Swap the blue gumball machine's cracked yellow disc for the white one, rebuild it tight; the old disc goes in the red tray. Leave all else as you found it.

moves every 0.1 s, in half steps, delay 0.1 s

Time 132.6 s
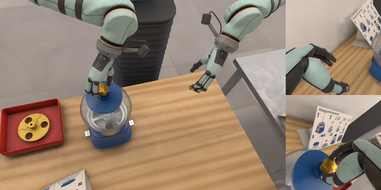C559 R481622327500600501454501411032t514517604i518562605m502561605e421575380 L548619336458591504509500600052t513493605i518428605m504429605e620582413

R498496502500392500500t500495500i500505500m500506500
R500498502500390500500t500494500i499507500m501508500
R500498500498388498500i499505500m501506500
R498496500500390498500t499497500i500502500m501502500
R498496500500392498500
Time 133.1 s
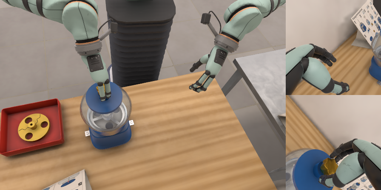C559 R481622327499600501553501415046t513511604i518569605m503569605e407583388 L548619337458591504509500600052t513493605i518428605m504429605e620582413

R498496500500392498500
R500496500500390498500
R502498502502390498500
R502498502502390498500t500504500i500497500m500497500
R502496504502390500500t500506500i500495500m500495500
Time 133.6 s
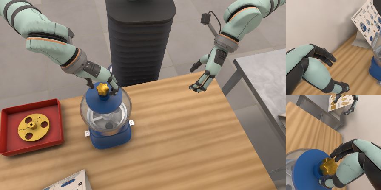C559 R481622326500600500600500501046t513510604i518569605m504568605e419588381 L548619336458591504509500600052t513493605i518428605m504429605e620582412

R502496504500398500500m500495500
R502496504500438500500t500505500i500495500m500495500
R502496504500478502500t500504500i500495500m500495500
Rt500504500i500494500m500495500
Rt500499500i500494500m500494500
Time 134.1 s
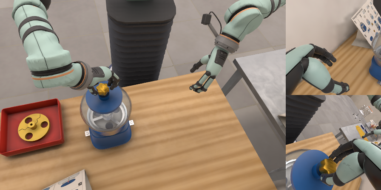C559 R481622326500600500582500557032t513516605i518562606m504561605e433585376 L548619336458591504509500600052t513493605i518428605m504429605e620582413

R498496504i500499500m500494500
Rt501506499i499496499m500498499
R498498502500508500500t501514497i499492498m500498498
R498498502500548500500t501516497i499490498m500496498
R496498504500588500500t501514497
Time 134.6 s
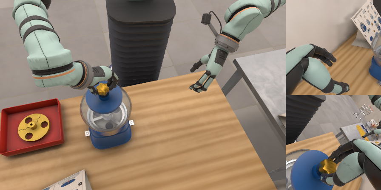C559 R481622326500600500586500551029t512517604i518559605m503558605e428587377 L548619336458591504509500600052t513493605i518428605m504429605e620582413

R496496504498604500500t502515497i500489498m500494499
R498496504498608500500t503516496i500488497m500494498
R498496502500610498500
R498496504500610498500
R498498504498608498500
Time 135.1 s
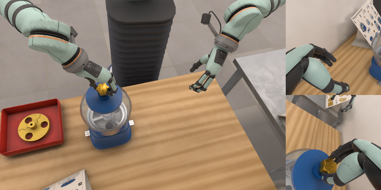C559 R481622326499600501590501456028t512518604i519560606m503558605e408584387 L548619336458591504509500600052t513493605i518428605m504429605e620582413

R500496504498608498500
R500496506500608498500
R500496504500610500500
R502496504498610500500
R502496504498610502500
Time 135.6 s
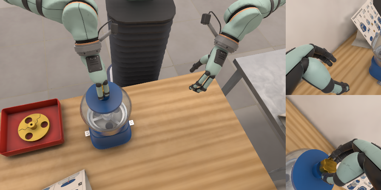C559 R481623326501600501508501400028t512518604i519560606m503559605e413577383 L548619336458591504509500600052t513493605i518428605m504429605e620582413

R502496504500610502500
R502496504500602502500t502511498i499490498m501495499
R502496502498564502500t501504500i500497500m500498500
R502496502498516502500t500499500i500501500m500501500
R500496504500460502500i500502500m500501500
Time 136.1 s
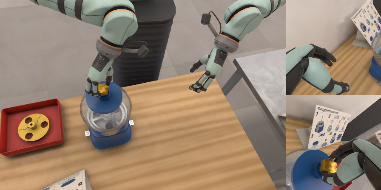C559 R481622326501600500435500424030t511517604i519560606m503559606e428570377 L548619336458591504509500600052t513493605i518428605m504429605e620582412

R500498504502414502500t501499500i500502500m500502500
R498498502500394500500t500498500i500502500m500502500
R498496502500390498500t500494500i500506499m500506499
R498496502500392498500t501493500i500507499m500507499
R498496502500390498500t501495500i499505500
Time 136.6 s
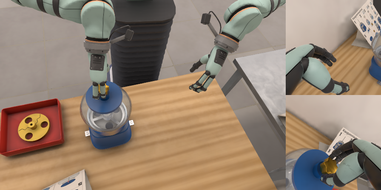C559 R481623327499600501514501401039t512514604i519566605m503564605e410580385 L548619337458591504509500600052t513493605i518428605m504429605e620582413

R500496502500390498500i499502500
R500496500500392498500
R500498500500392498500
R500498500500390498500
R502496502502390498500
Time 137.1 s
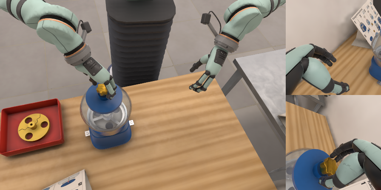C559 R481623326499600500592501461046t513510604i518569605m503569605e411586386 L548619336458591504509500600052t513493605i518428605m504429605e620582412

R502496504502390498500t500504500i500497500m501498500
R502496504500390500500t500506500i500495500m501496500
R502496504500398500500i500495500m500496500
R504496504500438500500t500504500i500495500m500496500
R502496504500480502500t500504500i500495500m500496500
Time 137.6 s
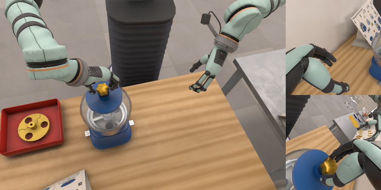C559 R481623326501600500584499554037t513515604i518564605m504565605e432586376 L548619336458591504509500600052t513493605i518428605m504429605e620582412

Ri500495500m500496500
Rt500499500i500495500m500496500
Rt500498500i500500499m500496500
Rm500496501
R500496502500508500500t500501500i500498500m500501500
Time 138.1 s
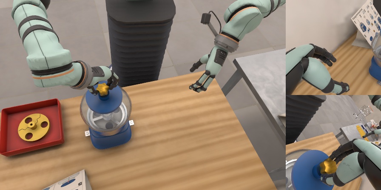C559 R481622326500600500582500557033t512515604i518561605m504560605e433585376 L548619337458591504509500600052t513493605i518428605m504429605e620582413

R498496502500546500500t501508499i500494499m500499499
R498498504500586500500t501514498i500490499m500497499
R496498504500604500500t502517497i500488498m500496499 L496496502500500500500
R496496504500608498500i499489498
R498496504498610498500t504516497i499487497m500495499
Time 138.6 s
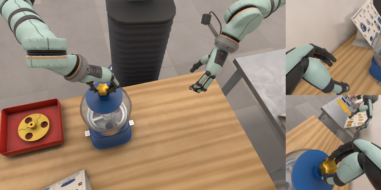C559 R481622326499600500600501496029t511518604i519560606m503559605e414587384 L548619336458591504509500600052t513493605i518428605m504429605e620582413

R500498504498610498500m500494498
R500498504500608498500
R500498504500608498500
R502498506498608500500
R502498506498610500500
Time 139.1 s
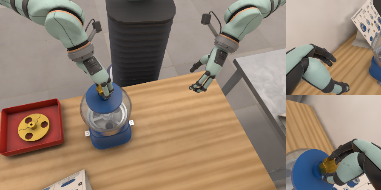C559 R481623326500600501548501412028t512519605i518560606m503559605e408579387 L548619336458591504509500600052t513493605i518428605m504429605e620582412

R502496504498610500500
R502496504500610500500
R502498504500610500500
R502496504498602502500t503512497i499490497m500496499
R502496502498564504500t501504500i500497500m500499500
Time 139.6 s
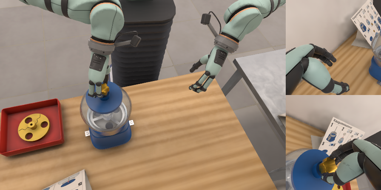C559 R481623327501600501449501414028t512518605i518560606m503559605e426571378 L548619336458591504509500600052t513493605i518428605m504429605e620582412

R502496502500516502500t500499500i500501500m500501500
R500498504500460500500i500502500m500501500
R500498504500414500500t501498500i500502500m500502500e433534523
R498496504500394500500t500498500i500502500m500502500
R498496502500390500500t500495500i500505500m500505500
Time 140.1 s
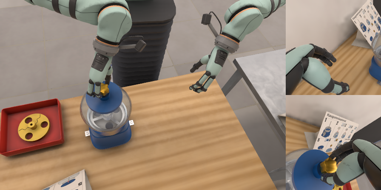C559 R481623327500600501472501404033t512516605i518563606m503562605e417575381 L548619336458591504509500600052t513493605i518428605m504429605e620583412

R500496502498390498500t500493500i500506500m501508500
R500498502498390498500t501495500m501506500
R498498502500390498500
R498496500500392498500
R500496500500392498500
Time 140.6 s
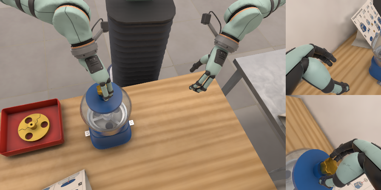C559 R481623327499600500569501427046t512510605i518569606m504569605e407582388 L548619336458591504509500600052t513493605i518428605m504429605e620582412

R502496500502390498500
R502498502502390498500
R502496504502390498500t500504500i500497500m500497500
R502496504502390500500t500507500i500495500m500495500
R504496504500398500500
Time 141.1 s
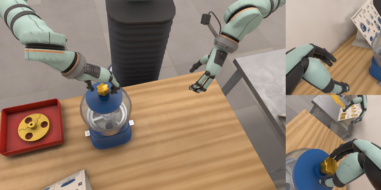C559 R481623326500600500598500522043t513512605i518568606m504568605e424587379 L548619336458591504509500600052t513493605i518428605m504429605e620582412

R504496504500438500500t500505500i499494500m500495500
R502496506500478502500t500504500i500493500m500495500
R498496506t500505500i500493500m500495500
Rt500500499i500498500m500495500
Rm500495500
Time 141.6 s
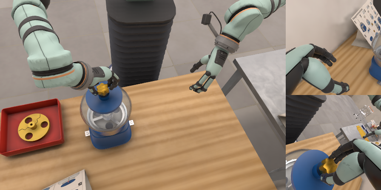C559 R481623326500600500582500557031t512517605i518561606m504560605e433585376 L548619336458591504509500600052t513493605i518428605m504429605e620582412

Rt501507498i499493498m500499499
R500496502500508500500t501514498i499489498m500498499
R498498502500546500500t501515498i500489498m500498499
R498498502500588500500t501514498m500497499
R496496504500606500500t502514497i499489497
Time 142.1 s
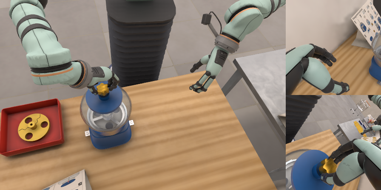C559 R481623326499600500593501536029t511518604i518560606m504559605e423587379 L548619336458591504509500600052t513493605i518428605m504429605e620582412

R498496504498608498500t503515497i499488497m500497499
R498498504498608498500t504516496i499486496m500495498
R500498504500608498500t504517496
R500498504500610498500
R500496504498610498500t505517496
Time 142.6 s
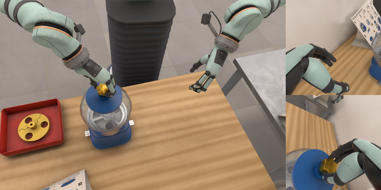C559 R481623326499600501579501438028t510519604i519560606m503559605e407581388 L548619336458591504509500600052t513493605i518428605m504429605e620582412

R500496504498608500500
R500496504500608500500
R502496504500610500500
R502496504498610500500
R502496504498610502500
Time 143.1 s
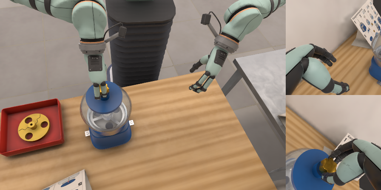C559 R481623326501600501488501401028t512519604i519560606m503559605e417574381 L548619336458591504509500600052t513493605i518428605m504429605e620582412

R502496504498602502500t503513497i498489497m500497499
R502496502498564504500t501504499i499496499m500499500
R502496502500516504500t500499500i500501500m500501500
R500496504500460500500t500499500m500501500 L498496504
R500496504500414500500t501498500i501502500m500502500e433534523
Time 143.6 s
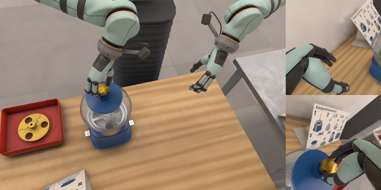C559 R481623326500600500439500420031t511517604i518562606m503560605e426570378 L548619336458591504509500600052t513493605i518428605m504429605e620582412

R498498502500394500500t500498500i500502500m500502500
R498498502500390500500t500494500i500506500m500505500
R498496502500390498500t501494500i499507500m500507500
R500496502500390498500i499505499
R498498502500390498500
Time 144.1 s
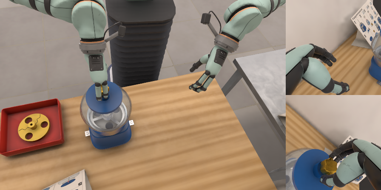C559 R481623327499600501534501406043t512512604i518568606m503567605e408579387 L548619337458591504509500600052t513493605i518428605m504429605e620582412

R498498500500392498500
R500496500500392498500i500499500
R500498502502390498500i500499500
R502498502502390498500
R502496502502390498500t500503500i500497500m500497500
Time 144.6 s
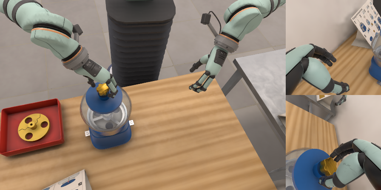C559 R481623326499600500598501481046t512510604i518568605m503569605e414586383 L548619336458591504509500600052t513493605i518428605m504429605e620582412

R504496504502392500500t500505500i500495500m500495500
R504496504500398500500t500505500i500495500
R502496504500436500500t500504500i500495500m500495500
Rt500504500i500496500m500495500
Rt500504500i500496500m500495500
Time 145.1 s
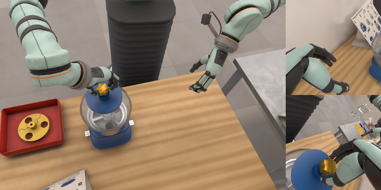C559 R481623326501600500582499557035t513515604i518563605m503563605e433585376 L548619336458591504509500600052t513493605i518428605m504429605e620582412

Rt500499500i500496500m500495500
Ri500501500m500495500
Rt501504500i500498500m501499500
R500498502500508500500t501511498i500494499m501498499
R498498502500546500500t501516497i499491498m501496498
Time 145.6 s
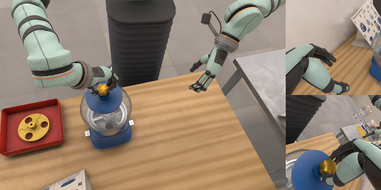C559 R481623326500600500583500556032t513516605i518561605m503559606e432585376 L548619336458591504509500600052t513493605i518428605m504429605e620582412

R498498504500588502500t500512498i499494499m500497499
R496496504500606500500t501513498i499492499m500496499
R498496504498608498500t502514497i500491498m500495499e417490540
R500498504498608498500t503515496i500489497m500493498
R500498504500608498500t503515496i499488497
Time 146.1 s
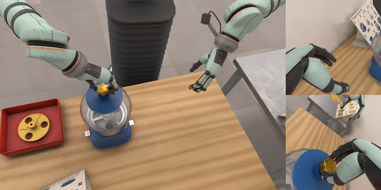C559 R481623326499600500597501475029t512518604i518561605m503560605e410583386 L548619336458591504509500600052t513493605i518428605m504429605e620582413

R500496504500608498500
R500496504500608498500
R500496504498610500500
R500496504498610500500
R502496504498610500500
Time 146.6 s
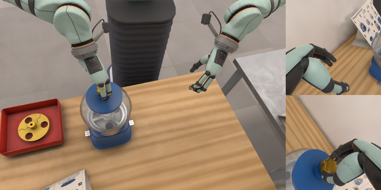C559 R481623326500600501529501404029t512519604i518561605m503559605e410575385 L548619336458591504509500600052t513493605i518428605m504429605e620582412

R502496504500610502500
R502496502500608502500
R502496502498602502500t502511498i499491498m501495499
R500496504498564504500t501504500i500497500m500499500
R500496504500516502500t501500500i500501500m500501500
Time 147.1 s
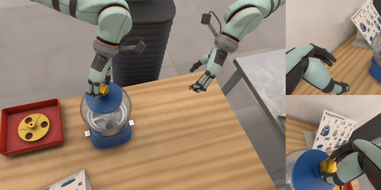C559 R481623326501600500438500422029t512518604i518560605m503559605e429567377 L548619336458591504509500600052t513493605i518428605m504429605e620582412

R500496504500460500500t500499500i500502500m500501500
R500498502500414500500t500498500i500502500m500502500
R498498502500396500500t500497500i500502500m500502500
R496496502500390500500t500495500i500505500m500506500
R498496502500390500500t500494500i500506500m500507499
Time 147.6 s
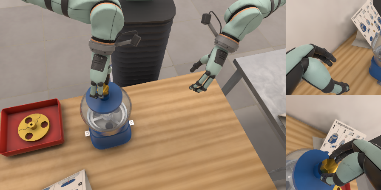C559 R481623327500600501492501400035t513515604i518564605m503563606e413575383 L548619336458591504509500600052t513493605i518428605m504429605e620582413

R500498502498390498500i500504500
R498498502500390498500m501502500
R498496500500392498500
R500496500500392498500
R500498500500390498500
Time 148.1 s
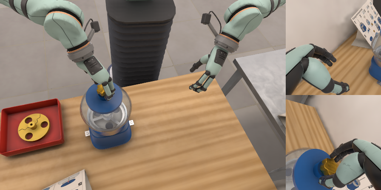C559 R481623327499600500582501443046t513510604i518568605m504569605e408582387 L548619336458591504509500600052t513493605i518428605m504429605e620582412

R502498502502390498500
R502496502502390498500t500504500i500497500m500497500
R502496504502390500500t500506500i500495500m500495500
R504496504502398500500m500495500
R504496504500438500500t500505500i500495500m500495500
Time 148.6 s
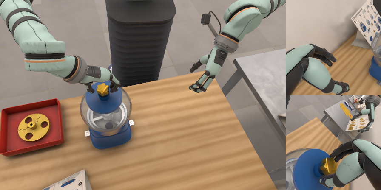C559 R481623326500600500591500541039t513514605i518565606m504565605e429585377 L548619336458591504509500600052t513493605i518428605m504429605e620582412

Rt500504500i500495500m500495500
R498496506t500504500i500494500m500495500
R496496506500500502500t500499500i500494500m500495500
Ri500499500m500494500
Rt501506499i499495499m500498499
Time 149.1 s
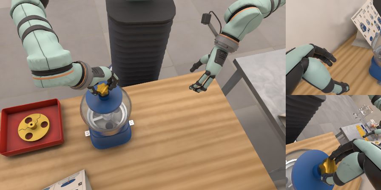C559 R481623327500600500582500557031t512516605i518560606m504559606e432584376 L548619336458591504509500600052t513493605i518428605m504429605e620582413

R498498502500508500500t502514497i499492497m500497498
R498498502500546500500t502519496i499489497m500496498
R498498502500586500500m500495498
R496496502500604500500i500489498
R496496504500608500500
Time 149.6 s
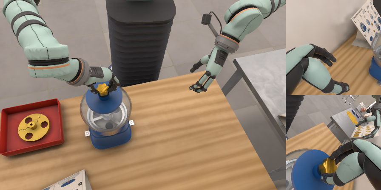C559 R481623326499600500599501516029t512518604i518559605m503558605e418586382 L548619336458591504509500600052t513493605i518428605m504429605e620582413

R498496504498610498500m500494498
R500496502498610498500
R500496504500608498500
R500498504500608498500
R500498504498610500500
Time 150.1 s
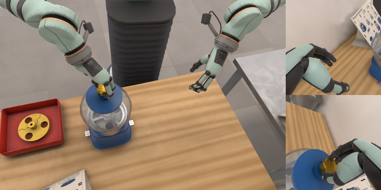C559 R481623326499600501572501431028t511518604i519560606m503559605e407580388 L548619336458591504509500600052t513493605i518428605m504429605e620582412

R500496504498610500500
R500496504498610500500
R502496504500610500500i499487496
R502496504500608502500
R500496502498602504500t502512498i499490498m500495499
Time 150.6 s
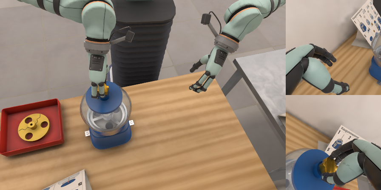C559 R481623326502600501468501405028t512518604i519560606m503559605e422571379 L548619336458591504509500600052t513493605i518428605m504429605e620582412

R502496502498566504500t501504500i499497500m500498500
R502496504500518502500t500500499i500501500m500501500
R500496504500458500500t501499500i500502500m500502500
R498498502500414500500t501498500i500502500
R496498502500396500500t500497500i500501500m500502500
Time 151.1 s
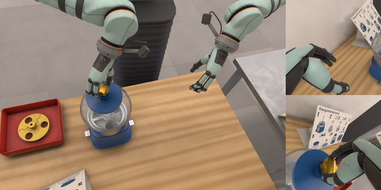C559 R481623326500600501454501411032t512517604i519563606m503562606e422572379 L548619336458591504509500600052t513493605i518428605m504429605e620582412

R498496504500390500500t500495500i500506500m500505500
R498496502498388500500t500494500i500507500m500507500
R500498502500390498500t501495500i500505499
R500496500500392498500
R498496498500390498500i499500500m501501500
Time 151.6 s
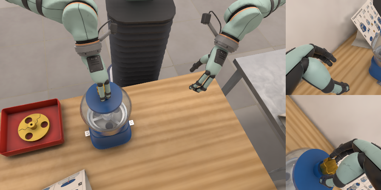C559 R481623327499600501552501415045t512511604i518569605m503568606e407579387 L548619336458591504509500600052t513493605i518428605m504429605e620582412

R498498500500390498500
R500496500502392498500
R502496502502392498500
R502496504502390498500t500503500i500497500m500497500
R502496504502390498500t500505500i500495500m500495500
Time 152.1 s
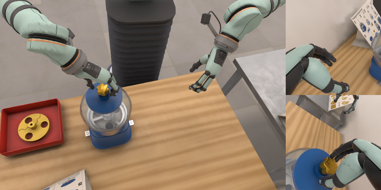C559 R481623326499600500600501501046t513510604i517569606m504569606e418586381 L548619336458591504509500600052t513493605i518428605m504429605e620582412

R504496504500398500500t500505500m500495500
R504496504500436502500t500505500i500495500m500494500
Rt500504500i500494500m500494500
Rt500504500i500494500m500494500
Rt500499500i500494500m500494500
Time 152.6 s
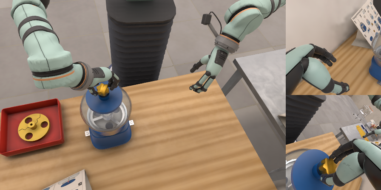C559 R481623326500600500582500557033t513516605i517561606m504560606e433584376 L548619336458591504509500600052t513493605i518428605m504429605e620582412

Ri500499500m500497500
Rt501506499i500494499m500498499
R496498502500508500500t501513498i500490497m500496498
R496498502500546500500t501515497i500489497m500495498
R496498502500586500500t501515497i500489497m500495498
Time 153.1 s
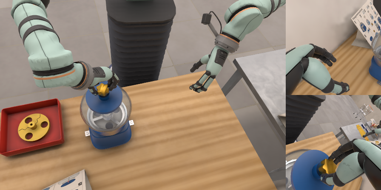C559 R482623326500600500586500551029t512517604i518559606m504558605e428585377 L548619336458591504509500600052t513493605i518428605m504429605e620582412

R496498504498606500500t502516497i499489497m500495498
R496498504498610500500
R496496502498610498500t504515497i499488497
R498496502498608498500
R498498504500608498500
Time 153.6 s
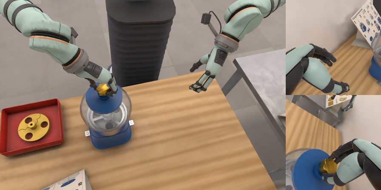C559 R481623326498600500590502456028t511518604i518560606m503558605e408582387 L548619336458591504509500600052t513493605i518428605m504429605e620582412

R500498506500608498500
R500496506498610498500
R500496506498610498500
R500496504498610500500
R502498504498610500500
